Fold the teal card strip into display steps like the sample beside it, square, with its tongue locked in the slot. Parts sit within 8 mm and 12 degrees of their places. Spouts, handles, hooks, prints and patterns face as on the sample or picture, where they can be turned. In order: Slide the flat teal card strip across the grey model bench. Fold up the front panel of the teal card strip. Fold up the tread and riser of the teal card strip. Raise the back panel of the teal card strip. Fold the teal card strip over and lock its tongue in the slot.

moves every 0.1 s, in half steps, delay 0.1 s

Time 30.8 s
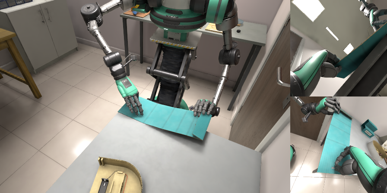C543 R485650403497600508566508426036t517543623i521553623m504635616r486621616l469611598e432577488 L558641375452493413526594478000t516450621i521438625m504439625r486426621l471435609e620625473

Rt502513495 L485438507481500469500e549476506
Rt502513495 L481438510481500469500
Rt501508497 L475440512481500467500
Rt501504499 L471442514481500467500
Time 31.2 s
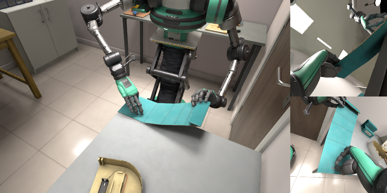C543 R485650403497600508566508426036t517543623i521552623m504635616r486621616l469611598e432577488 L554627377450494414548581467000t516450621i521438625m504439625r486426621l471435609e631620475

Rt500503499 L467444517481500469500
Rt501506498 L463446519481500469500
Rt502509496 L459448519483500467500r501503500l502501500
Rt502510496m501499501 L458452522483500467500
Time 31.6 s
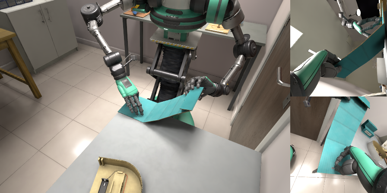C543 R485650403497600508566508426036t517543623i521552623m504635616r486621616l469611598e432577488 L547616381449495414566562457000t516450621i521438625m504439625r486426621l471435609e639615475

Rt502511496 L454456524481502469500
Rt501508497i499493497 L450460526481502469500
Rt501507498i499494498 L448464526483500469500
Rt502511496i499495498 L446470527483500469500
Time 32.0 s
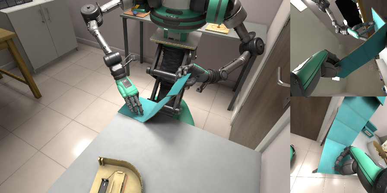C543 R485650403497600508566508426036t517543623i521552623m504635617r486621616l469611598e432577488 L536607386448496415578539450000t517450621i521438625m504439625r487426622l472435609e644610470

Rt503512495 L444474529484502471500
Ri500495498 L442478529484502471500r500504499l501500500
Rt503510496 L442484529483500469500
Rt501505498m499500500 L440492529483500469500
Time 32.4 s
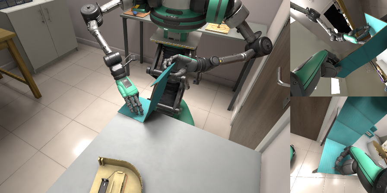C543 R485650403497600508566507426035t517544622i521553623m505635617r486621616l469611598e432577488 L524601393447497415584514447000t516450621i521438625m504439625r487427621l472434609e646605459

R498514504t501503500 L440496529484500471500
Rt500502500 L442498529485500469500
R497512506 L442504529485500469500
R491510509t502506497 L440510529485502469500
